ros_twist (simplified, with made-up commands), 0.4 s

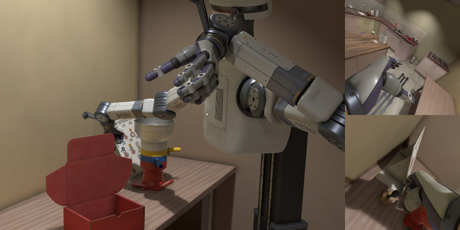R 281 -861 145, 0 0 -100, -59 -80 0, 30, tips 15 16 124, 15 77 125, 6 44 74, -10 40 66, -21 39 59. L 447 512 626, 87 16 -46, 19 -98 1, 96, tips 15 12 123, 21 -106 124, 4 -106 125, -13 -107 122, -28 -104 102. Base. Camera 706 1358 723, -30 -94 -18, -95 30 3

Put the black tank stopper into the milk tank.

right_twist: {linear: {x: -0.005, y: -0.008, z: -0.043}, angular: {x: 0.00, y: 0.00, z: 0.00}}
right_gripper: {position: 0.023}
right_thumb: {thumb_x: 0.000, thumb_y: 0.009, thumb_z: 0.000}
right_index: {index_x: 0.000, index_y: -0.008, index_z: 0.000}
right_middle: {middle_x: 0.000, middle_y: 0.000, middle_z: 0.000}
right_ring: {ring_x: 0.000, ring_y: 0.000, ring_z: 0.000}
right_little: {little_x: 0.000, little_y: 0.000, little_z: 0.000}
left_twist: {linear: {x: 0.000, y: 0.000, z: 0.000}, angular: {x: 0.00, y: 0.00, z: 0.00}}
left_gripper: {position: 0.096}
left_thumb: {thumb_x: 0.000, thumb_y: 0.000, thumb_z: 0.000}
left_index: {index_x: 0.000, index_y: 0.000, index_z: 0.000}
left_middle: {middle_x: 0.000, middle_y: 0.000, middle_z: 0.000}
left_ring: {ring_x: 0.000, ring_y: 0.000, ring_z: 0.000}
left_little: {little_x: 0.000, little_y: 0.000, little_z: 0.000}
cmd_vel: {linear: {x: 0.000, y: 0.000}, angular: {z: 0.000}}
